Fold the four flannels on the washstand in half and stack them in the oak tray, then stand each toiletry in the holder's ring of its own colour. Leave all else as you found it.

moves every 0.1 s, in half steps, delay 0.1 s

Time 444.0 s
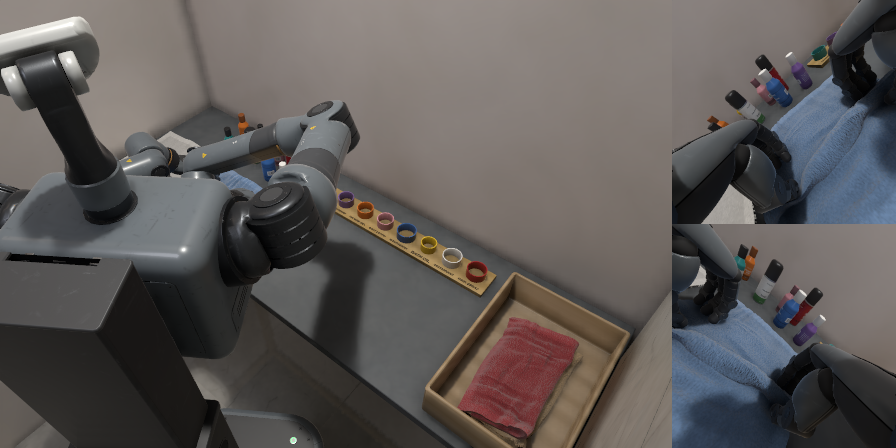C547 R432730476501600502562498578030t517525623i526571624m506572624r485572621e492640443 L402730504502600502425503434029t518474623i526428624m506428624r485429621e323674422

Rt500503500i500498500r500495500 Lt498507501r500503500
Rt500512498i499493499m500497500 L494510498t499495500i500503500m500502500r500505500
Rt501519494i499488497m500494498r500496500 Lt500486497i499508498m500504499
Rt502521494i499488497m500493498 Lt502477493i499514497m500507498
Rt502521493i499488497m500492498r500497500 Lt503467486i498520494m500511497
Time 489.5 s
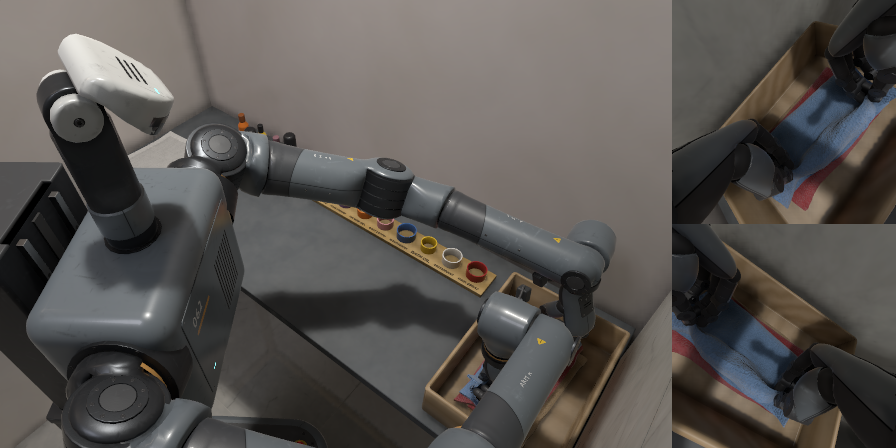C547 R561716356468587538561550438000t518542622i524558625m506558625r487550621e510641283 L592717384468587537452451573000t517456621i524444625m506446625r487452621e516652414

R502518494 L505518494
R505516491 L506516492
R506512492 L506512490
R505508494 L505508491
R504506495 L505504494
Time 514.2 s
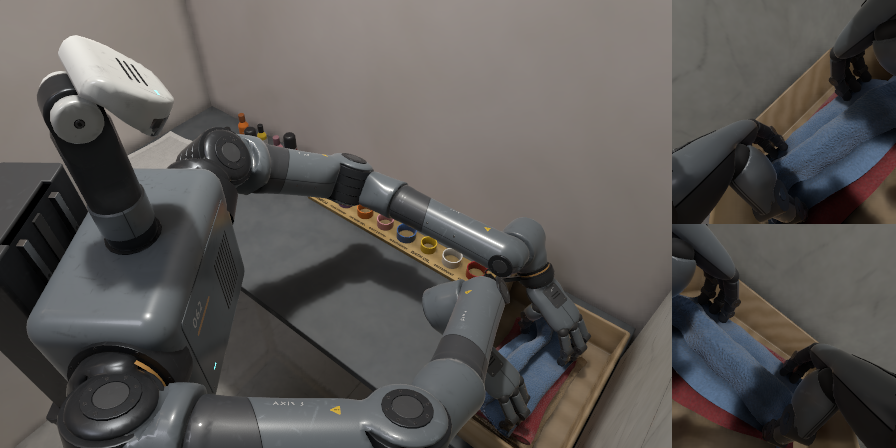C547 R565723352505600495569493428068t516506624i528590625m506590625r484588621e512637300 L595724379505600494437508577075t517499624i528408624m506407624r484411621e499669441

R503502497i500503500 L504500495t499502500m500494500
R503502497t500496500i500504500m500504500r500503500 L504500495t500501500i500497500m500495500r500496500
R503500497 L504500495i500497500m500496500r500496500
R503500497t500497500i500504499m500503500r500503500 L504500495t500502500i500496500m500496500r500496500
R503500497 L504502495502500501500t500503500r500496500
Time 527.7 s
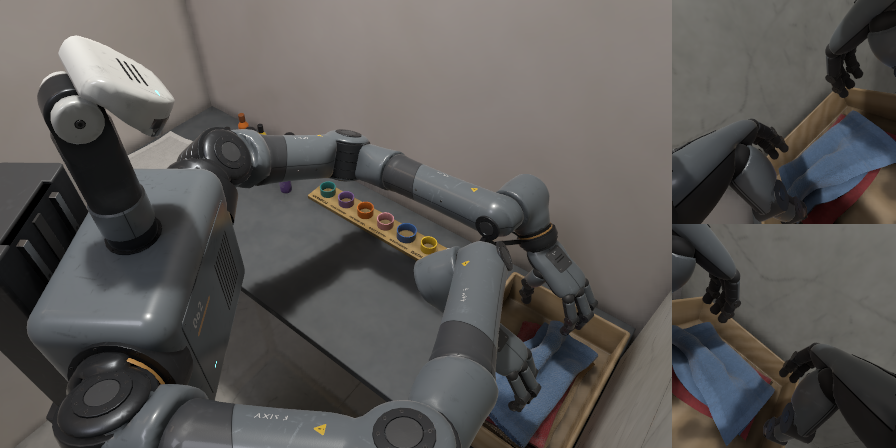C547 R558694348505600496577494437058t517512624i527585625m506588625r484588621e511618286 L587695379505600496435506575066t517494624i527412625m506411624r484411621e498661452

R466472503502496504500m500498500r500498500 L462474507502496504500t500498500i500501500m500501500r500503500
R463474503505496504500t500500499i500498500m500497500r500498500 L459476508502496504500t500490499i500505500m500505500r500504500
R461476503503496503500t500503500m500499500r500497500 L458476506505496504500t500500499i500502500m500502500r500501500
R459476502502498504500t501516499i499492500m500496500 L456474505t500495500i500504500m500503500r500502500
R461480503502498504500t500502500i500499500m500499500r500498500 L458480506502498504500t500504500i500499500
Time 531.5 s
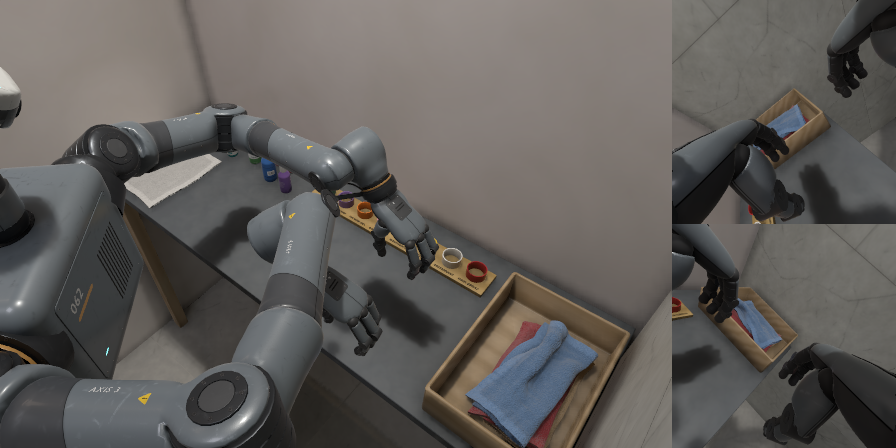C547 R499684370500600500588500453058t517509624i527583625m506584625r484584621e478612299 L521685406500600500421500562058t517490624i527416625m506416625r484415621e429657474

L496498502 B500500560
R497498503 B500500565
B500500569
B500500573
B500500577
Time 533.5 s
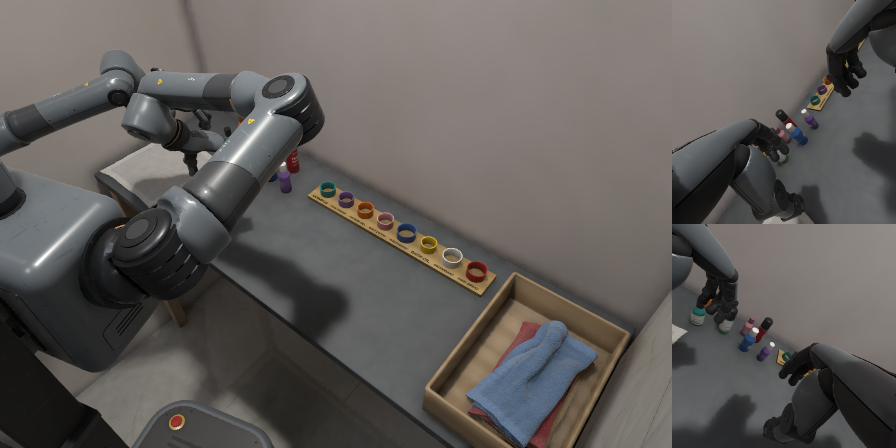C547 R418684472500600500580500560058t517509624i527583625m506584625r484584621e474612424 L395685508500600500411500454058t517490624i527416625m506416625r484415621e294657452

B500500554
R501500498 B500500548
L503500500 B500500542
R503500500 B500500536
B500500530
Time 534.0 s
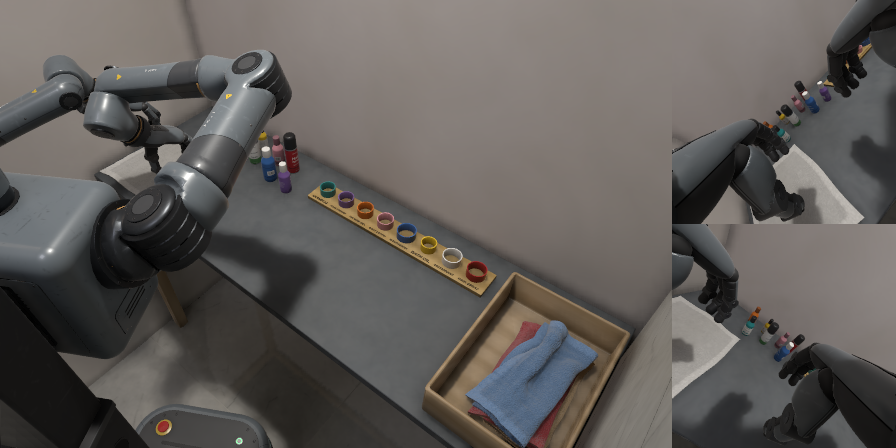C547 R396684477500600500567500574058t517509624i527583625m506584625r484584621e461612440 L367685508500600500421500438058t517490624i527416625m506416625r484415621e279657436

B500500523
B500500516
R503500500 L503500500 B500500508
hold
hold
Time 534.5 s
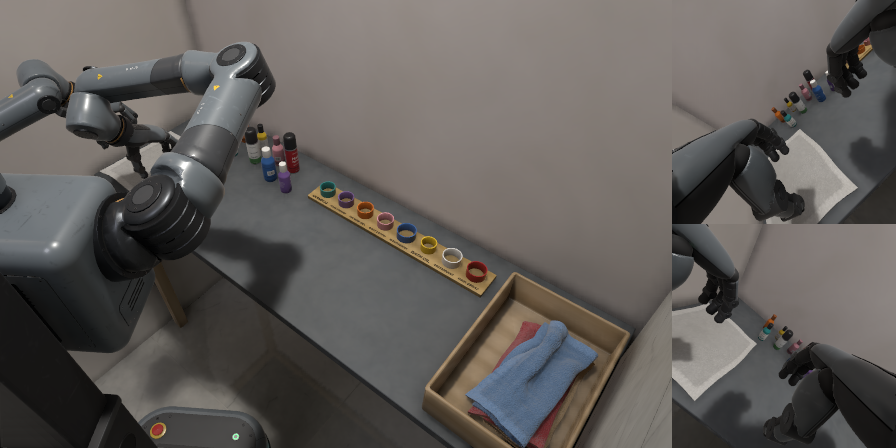C547 R388684478500600500562500578058t517509624i527583625m506584625r484584621e457612444 L357685507500600500425500433058t517490624i527416625m506416625r484415621e275657431

hold
hold
hold
R499500504 L499500504
R499502510 L499502510
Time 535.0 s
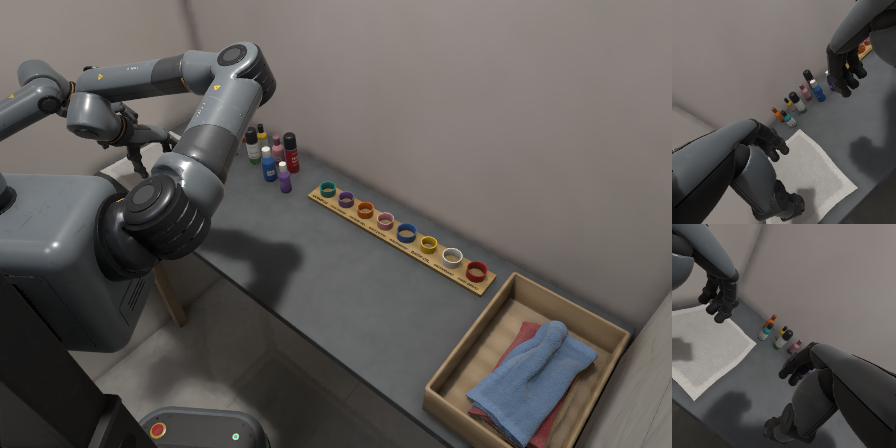C547 R388684479500600500562500578058t517509624i527583625m506584625r484584621e457612444 L357685507500600500425500434058t517490624i527416625m506416625r484415621e276657431

R498504514 L498504514
R497506519500498500500 L497506519500498500500
R496508523 L496506523
R495508527 L495508525
R495510530500498500500 L495510527500498500500
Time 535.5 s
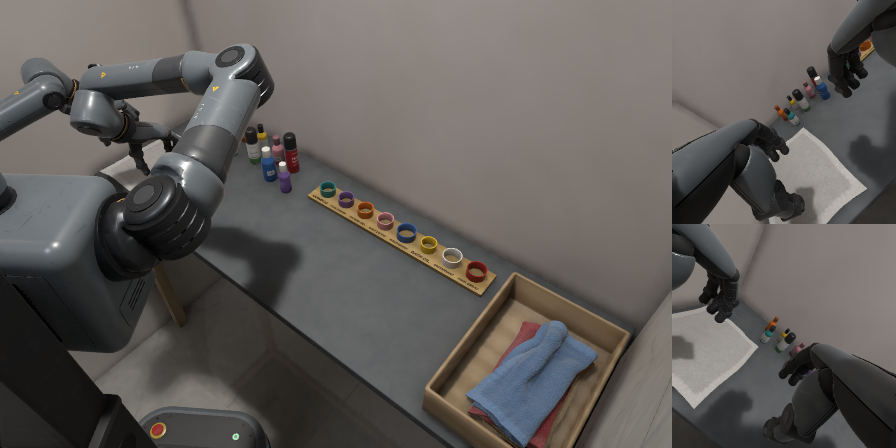C547 R388685484500600500561500579058t517509624i527583625m506584625r484584621e455613445 L356687513500600500426500433058t517490624i527416625m506416625r484415621e278657433

R496512533 L496512533
R494514535501498498500 L496512536501498498500
R494516535 L494516535
R494518535502498501500 L493518533500498500500
R493518533502498501500 L493518533502496501500
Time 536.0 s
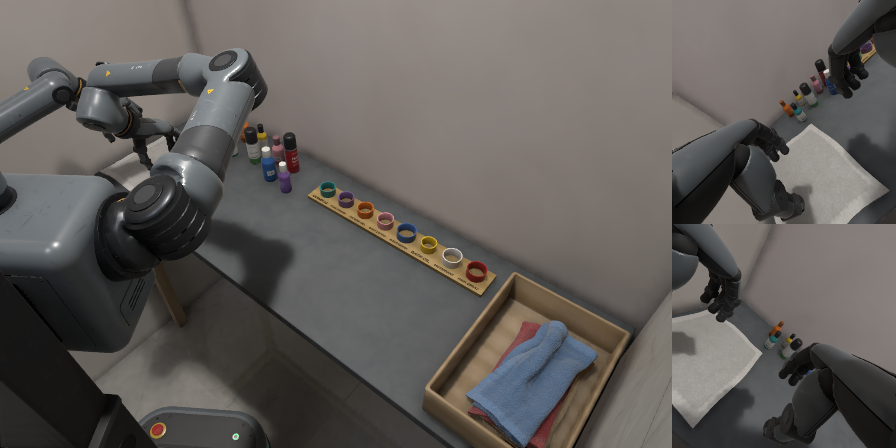C547 R386690494500600500560500580058t517509624i527583625m506584625r484584621e452616446 L355691522501600500427500432058t517490624i527416625m506416625r484415621e282658437

R494520532500498500500 L496518533
R495520530500498500500 L495520530501498498500
R497522529 L494520529
R497522529502498501500 L495522527500498500500
R495522527 L498522527
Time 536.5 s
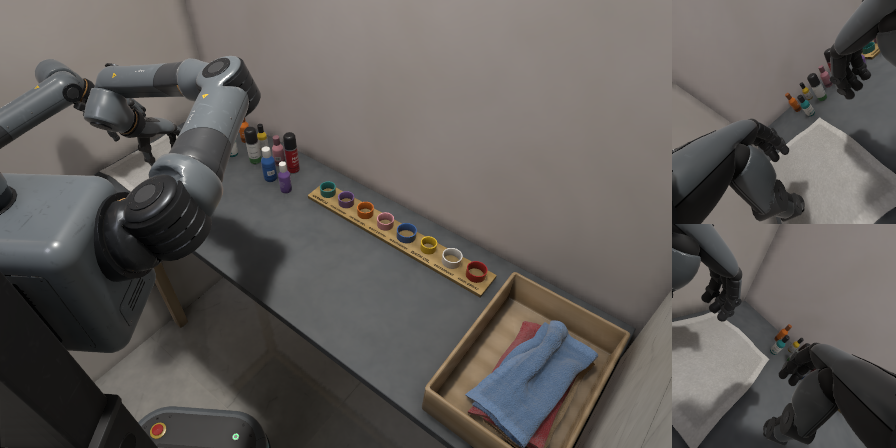C547 R385695502500600500559500581058t517509624i527583625m506584625r484584621e448620448 L353696531501600500429501430058t517490624i527416625m506416625r484415621e287659440

R496522526501498498500 L498522524500496500500
R496524523501496498500 L496522523
R496524523 L496524523
R497524521 L497524521503498500500
R499524520500498500500 L497526521
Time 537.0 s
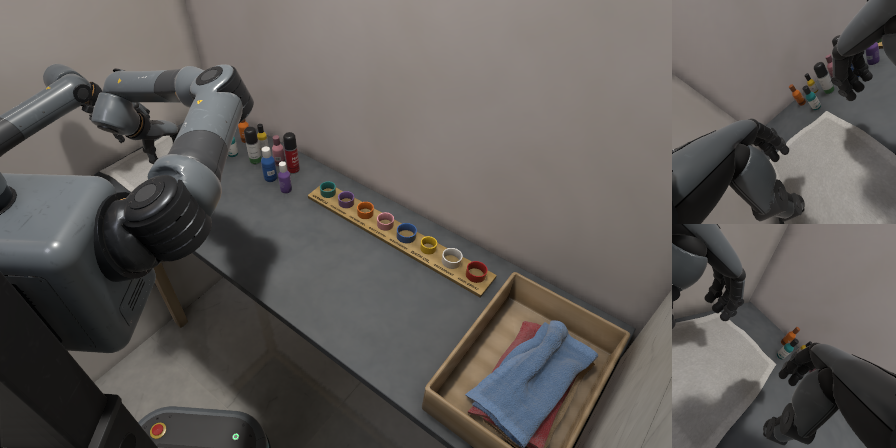C547 R384702509501600501557499582058t517509624i527583625m506584625r484584621e444625448 L352702537501600501430501428058t517490624i527416625m506416625r484415621e292661442

R497526519 L497526519500498500500
R497528519 L497526519500498500500
R497528519 L499528517
R497530516 L499530517
R498534514 L500532516
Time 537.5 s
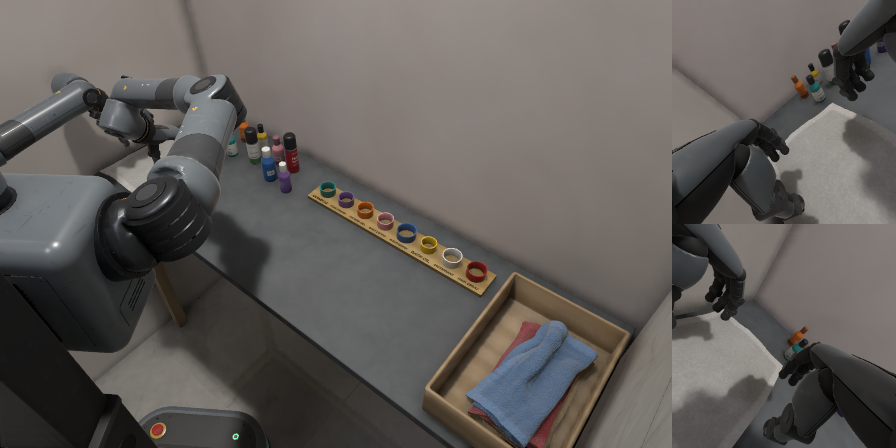C547 R383709514501600501556499583058t517509624i527583625m506584625r484584621e439630449 L352710542501600501431501428058t517490624i527416625m506416625r484415621e297662444

R498534514 L500534516
R500536513 L500538513
R499538510 L498538512
R499534507 L499534507
R500532503 L500530503
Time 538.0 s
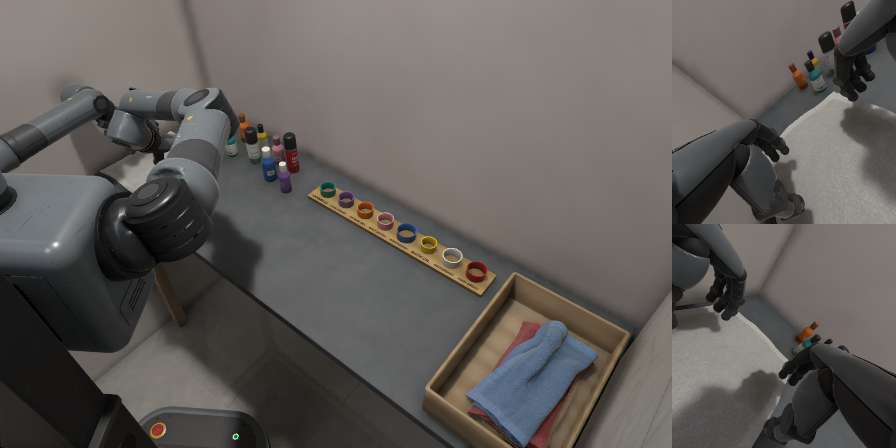C547 R383719518501600501556499583058t517509624i527583625m506584625r484584621e435636449 L351720546501600501431501428058t517490624i527416625m506416625r484415621e303664446

R500528500 L500528500
R498524499 L498526499
R498520499 L501522498
R500518497 L500518500
R501514498 L500514500
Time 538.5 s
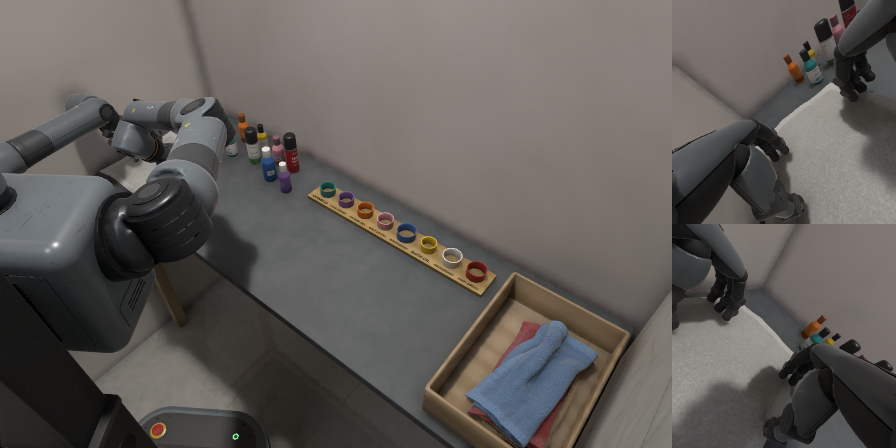C547 R383726518501600501556499583058t517509624i527583625m506584625r484584621e433640448 L351727546501600501431502428058t517490624i527416625m506416625r484415621e305666446

R502510501 L500510500
R500504500 L501504498
hold
hold
hold
R500502500 L500502500
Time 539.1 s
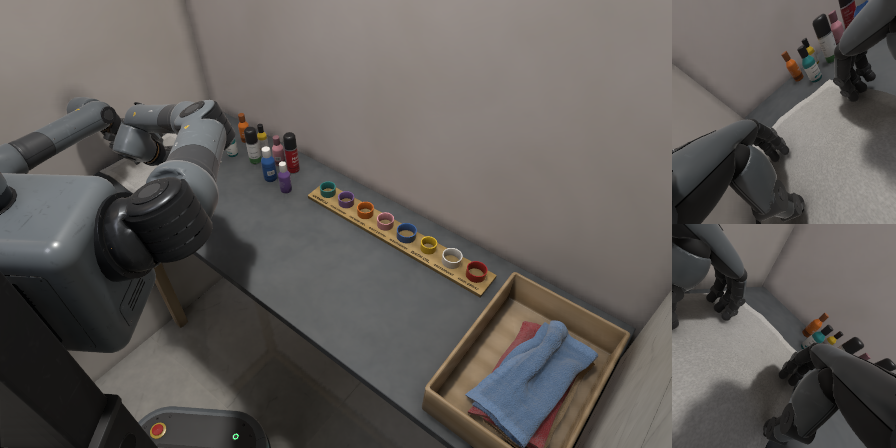C547 R383727518501600501556499583058t517509624i527583625m506584625r484584621e433641448 L351728546501600501431501427058t517490624i527416625m506416625r484415621e306666446

R500504500 L500504500
R500506500 L500506500
R500506500 L500506500
R500506500 L500506500
R500506500 L500506500
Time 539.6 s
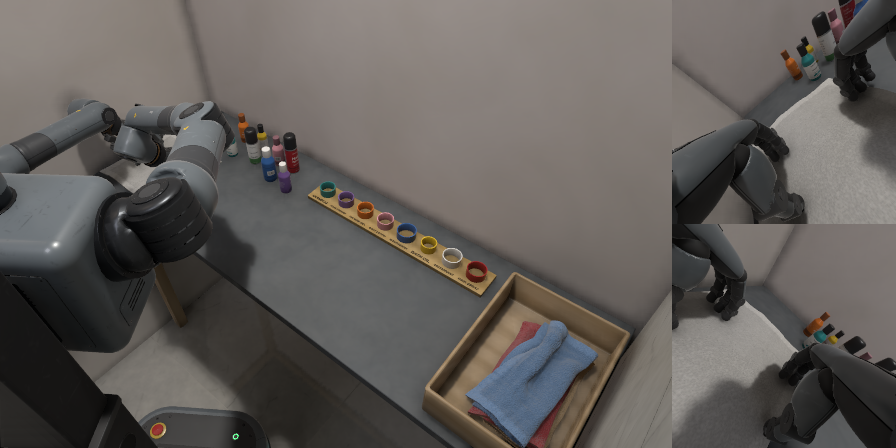C547 R383728518501600501556499583058t517509624i527583625m506584625r484584621e432642448 L351730546501600501431502428058t517490624i527416625m506416625r484415621e306667446

R501508498 L500506500
R501508498 L500506500
R500508500
L500506500
L500508500
hold
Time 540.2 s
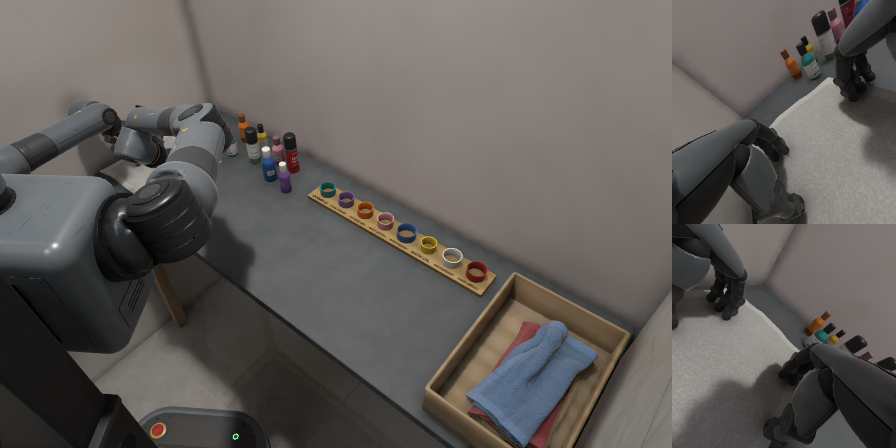C547 R383729518501600501556499583058t517509623i527584624m506584625r484584621e432642448 L351730546501600502431502427058t517491623i527416624m506416624r484415621e307667446

Li500500499
Rt500500499i500501499
hold
Rm500499500
hold
Rt500505501i500497501r500495500 L498508499t500496500i500503500m500501500r500505500
Rt501512500i499493500m500497499r501494500 Lt501487499i499508500m500503499r501507500
Rt501519499i499490500m500495500 L500510500t501479498i499512500m500506500
Rt501521497i499489499m500494499r500497500 L500510500t502477497i499512499m500507499r500504500
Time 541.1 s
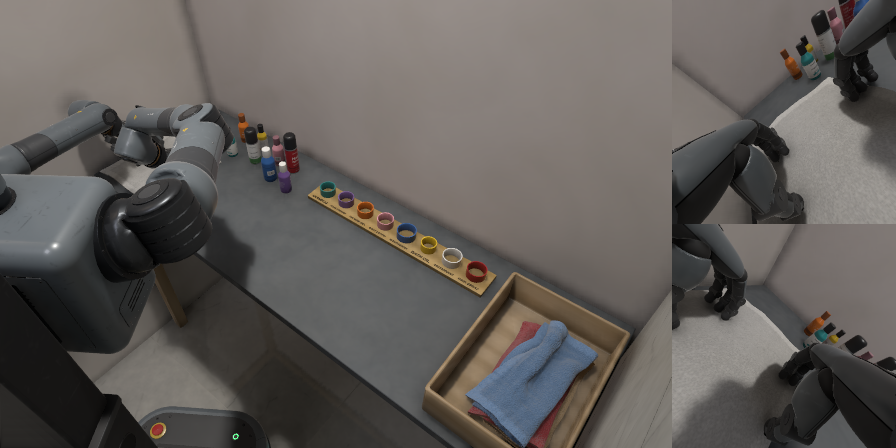C547 R382729518501600501556499583051t517514623i527579624m506583624r485579621e432643448 L351730546501600502431502427048t517484623i526422624m506417624r485421621e307667446

Rt502529494i499485498m500490499r500496500 Lt502477495i499513498m500509499r500504500
R502508501t502519496m500491499r501494500 Lt501489498i499509499m500509499r501507500
Rt501509498i499492499r500496500 Lt500497500i500505500m500506500r500505500
Rt500492502i500501500m500498500r500499500 L495508496t499508503i500499501m500502501r500501500
Rt499481504i501507501m500502501r500503500 L493508496t499515503i501493501m500498501r500495500
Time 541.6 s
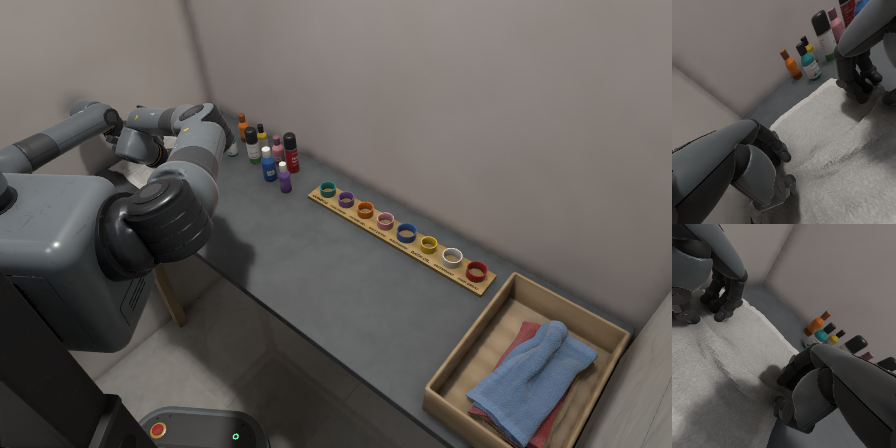C547 R383729518501600502557498582019t518536620i526569623m506575624r485574621e432643448 L352730546501600502431502428023t518467621i526431624m506425624r485428621e307667446

R495506496t499479504i501508501m500503501r500504500 Lt499517503i501492501m500497501r499494500
Rt499481503i501508501 L494510498t499516502i501491501
Rt499484502i501507501m500502501 Lt499514501i501492501
Rt499485501i501506501 Lt499514500m500499500
Rt499485501i500505501 Lt499513500i500495500
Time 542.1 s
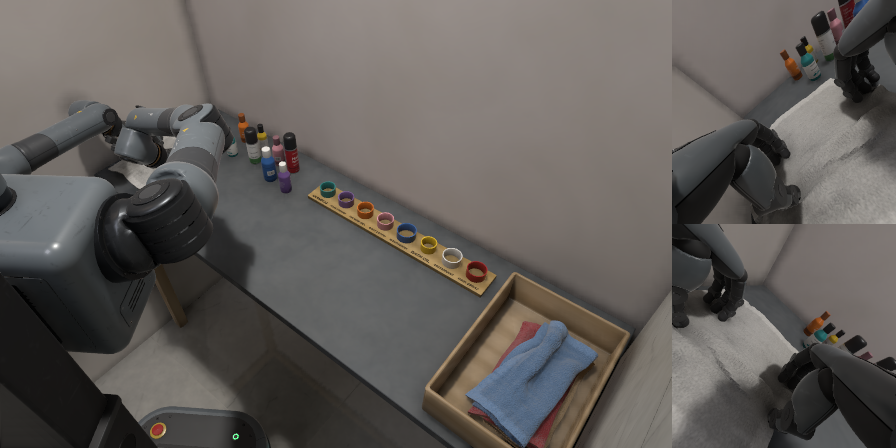C547 R383729518501600501556498582041t517520623i526577625m506577624r485577621e431643448 L352730546501600502431502428042t517482623i526423625m506423625r485422621e307667446

R497508497500498500500t499485500 Lt499511500
Rm500502500
R498508499t500502500i500498500m500499500r500496500 L497510500t500496500i500502500m500501500r500505500
Rt500516498i499492499m500496499r500495500 Lt502480497i499511499m500505499r501506500
Rt502529494i499484497m500492498 Lt503466492i499518497m500509498
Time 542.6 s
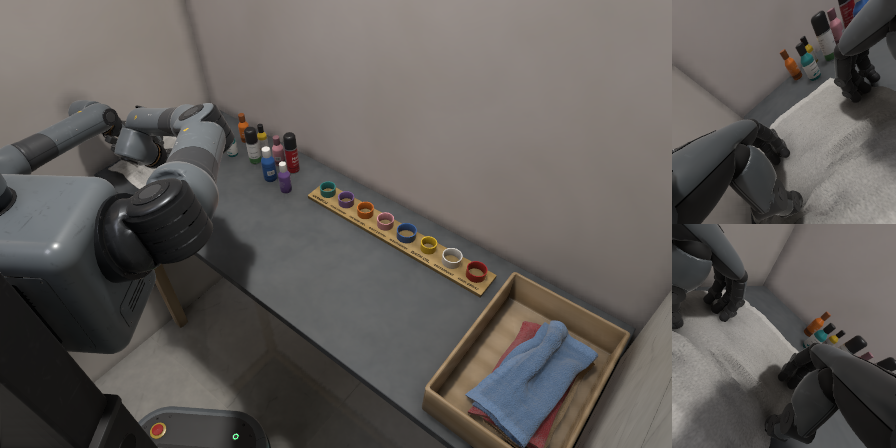C547 R382729518501600502556498583042t517518623i526576625m506576624r485574621e432642448 L352730546501600502431502428038t517479623i526426624m506423624r485426621e307667446

Rt503540488i498478495m500489497 L497510500t504460487i498522494m500512497
R502508501t504534488i498480495m500489498r500496500 Lt503471489i498519494m500512497r500505500
Rt502515495i499488497m500491499r501493500 Lt501490497i499511498m500509499r501507500
Rt500501501i499493499m500495500r501493500 L497508497t500502503i500506500m500505501r501507500
R498506499t499495503i500496500m500497501r501493500 Lt499507504i500503500r501507499
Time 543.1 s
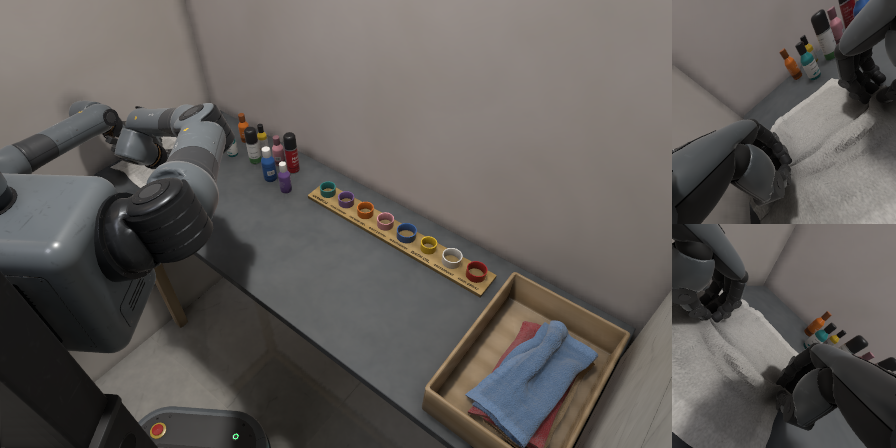C547 R383729518501600502556498583004t519545618i525564623m506566623r486567621e432642448 L352730546501600502431502428000t519454617i525438623m506435622r486434621e307667446

R500508500t499493504i500497500r500495500 Lt499509504i500502500m500502501r501506499
Rt499492503i500498500r500496500 Lt499509504i500501501r500505500
Rt500493502i500500501r500499500 Lt499509504i500500501m500500501r500502500
Rt499490503i500503501m500503501r500504500 Lt499510503i500495501m500497501r500496500
Rt499486503i501507501m500506501r499508500 Lt499514502i501491501m500493501r499490500
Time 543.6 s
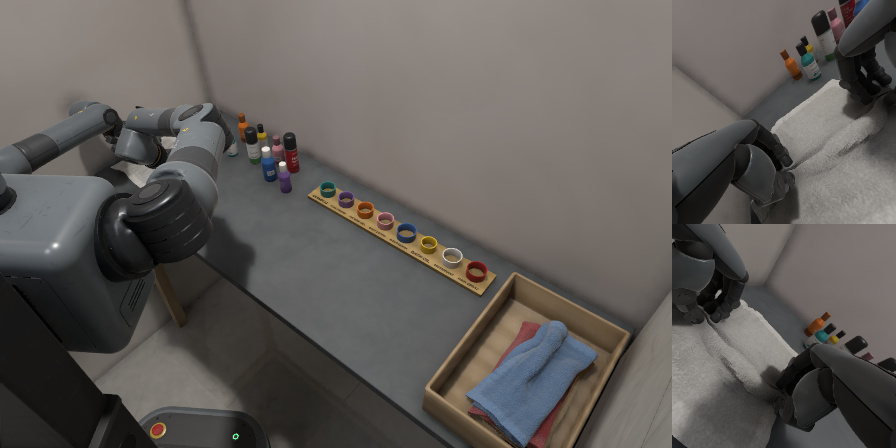C547 R383729518501600502556498583012t518536621i525563624m506565624r486563621e432643448 L352730546501600502431502428010t518464622i525439623m506436624r486439621e307667446

Rt499486502i501508501m500507501r499509500 Lt499514502i501490501m500492501r499490500
Rt499486502i501509501m500507501 Lt499514501i501490501m500492501
R500508500t499486501i501508501 Lt499513501i501491501m500493501r500497500
Rt499487502i501507501m500505501 Lt499513501i501492501m500494501
Rt499487501i501506501 L497510500t499512501i501493501
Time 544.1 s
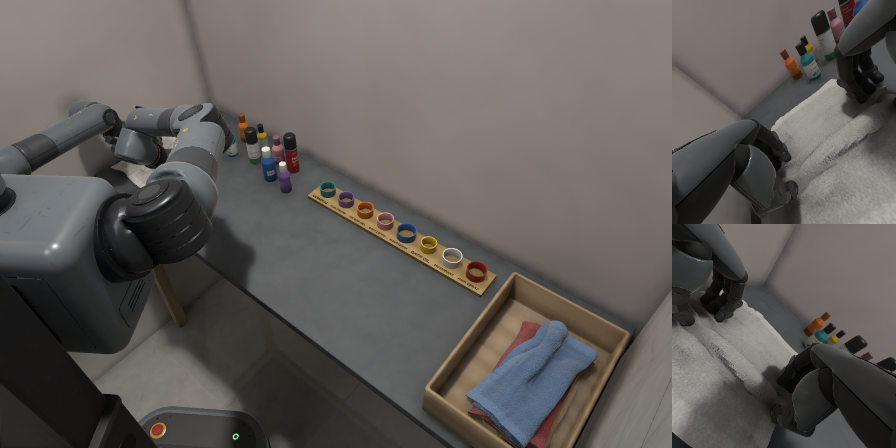C547 R383729518501600502556498583030t517525623i526571625m506572624r485572621e432642448 L352730546501600502431502427031t517476622i526429624m506429624r485429621e307667446

Rt500495501i500502500m500502500r500497500 Lt500500501i500498501m500499501r500504500
Rt500506499i500496499m500498500r501494500 Lt501486498i500506499m500503500
Rt501517497i499490498m500495499 Lt503471492i499515497m500508498r500504500
Rt502527492i499484496m500492498 Lt505460484i498521493m500512496
Rt505537484i498480493m500488496 Lt504469486i498519494m500512497r500503500
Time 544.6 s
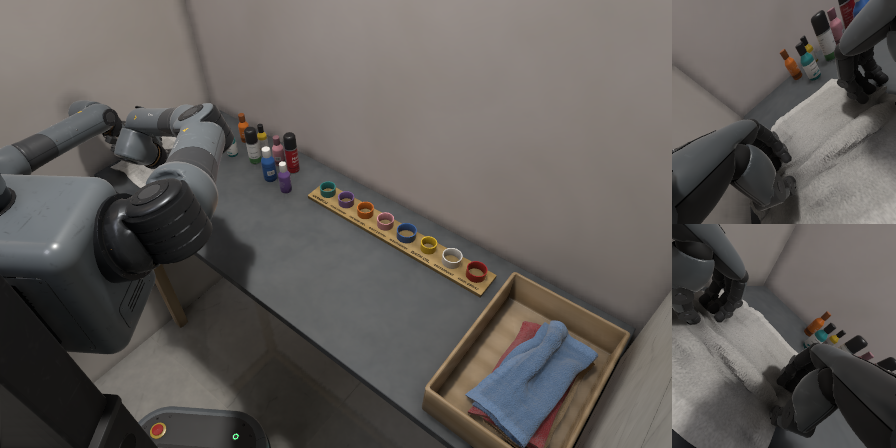C547 R383729518501600502556498583015t517535621i525564623m506569624r486566621e432643448 L352730546501600502431502428004t519456618i525437623m506434623r486433621e307667446

R500506500t504527487i499484495m500489497r500498500 Lt502484493i499514496r500504500
Rt502514494i499489497m500493499r500497500 Lt501491497i499510498m500505500r500504500
R500506500t501506499i499492499m500496500 L496510499t500497500i499508499m500503500r500504500
R500508500t500500501i500494499m500497500r500497500 L494510498t499501501i500505499r500504500
Rt500498502i500496499m500498500r500497500 Lt499503502i500503500m500502500r500504500
